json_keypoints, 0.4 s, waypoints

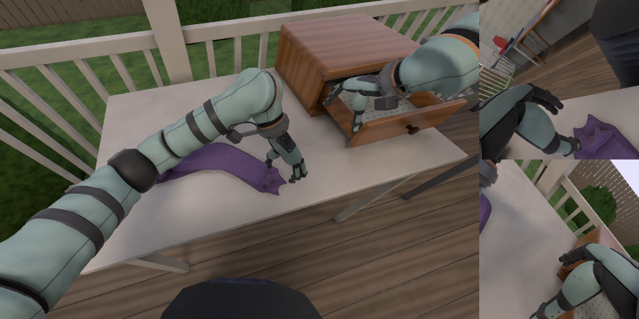R 545 -219 944, 0 0 -100, 92 40 0, 81, tips 12 -10 103, 18 88 104, 4 90 105. L 439 -87 854, 1 3 -100, 55 84 4, 50, tips 13 -8 104, 18 -71 105, 4 -71 105. Base. Head 2 41. Camera 209 2 1244, 56 3 -83, 4 -100 -1
{"right": {"points": [544.9, -219.3, 1064.1, 499.0, -239.0, 944.0, 591.4, -199.2, 944.2], "thumb": [12.4, -10.3, 103.3], "index": [17.5, 88.4, 104.5], "middle": [3.6, 89.7, 105.5]}, "left": {"points": [437.5, -91.0, 974.3, 458.5, -57.7, 855.7, 420.0, -116.3, 853.2], "thumb": [12.6, -8.0, 104.5], "index": [17.8, -70.7, 105.4], "middle": [3.6, -70.7, 105.4]}, "base": [0.0, 0.0, 0.000], "head": [0.038, 0.714]}

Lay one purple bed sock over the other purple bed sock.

{"right": {"points": [545.0, -219.4, 1063.9, 499.0, -239.1, 943.8, 591.4, -199.3, 944.0], "thumb": [12.5, -10.2, 103.7], "index": [17.5, 89.5, 104.4], "middle": [3.7, 89.2, 105.3]}, "left": {"points": [440.3, -86.6, 915.2, 461.3, -53.1, 796.6, 422.6, -112.0, 794.0], "thumb": [12.7, -8.7, 104.4], "index": [17.8, -69.2, 105.4], "middle": [3.6, -69.3, 105.4]}}
